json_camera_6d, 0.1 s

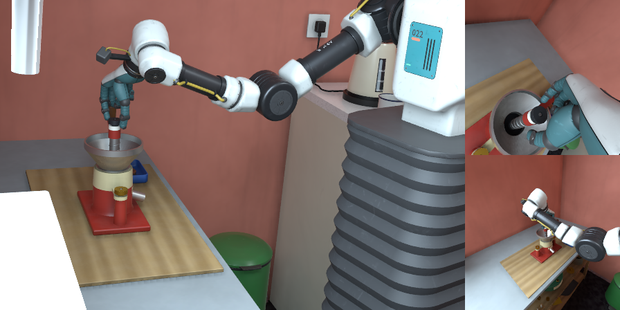R -265 -82 1591, -8 94 33, -65 -31 70, 33, tips 15 13 125, 15 80 125, 6 44 74, -10 40 66, -22 39 59. Base. Camera 714, 8 -94 -33
{"arm": {"position": [-0.265, -0.082, 1.591], "rotation": [-0.756, 0.158, -0.635, -0.649, -0.305, 0.697], "gripper": 0.033, "thumb": [0.015, 0.013, 0.125], "index": [0.015, 0.080, 0.125], "middle": [0.006, 0.044, 0.074], "ring": [-0.010, 0.040, 0.066], "little": [-0.022, 0.039, 0.059]}, "base": [0.000, 0.000, 0.000]}

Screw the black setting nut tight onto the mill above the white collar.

{"arm": {"position": [-0.265, -0.082, 1.592], "rotation": [-0.547, 0.231, -0.805, -0.833, -0.242, 0.497], "gripper": 0.033, "thumb": [0.015, 0.013, 0.125], "index": [0.015, 0.080, 0.125], "middle": [0.006, 0.044, 0.075], "ring": [-0.010, 0.041, 0.065], "little": [-0.021, 0.039, 0.059]}, "base": [0.000, 0.000, 0.000]}
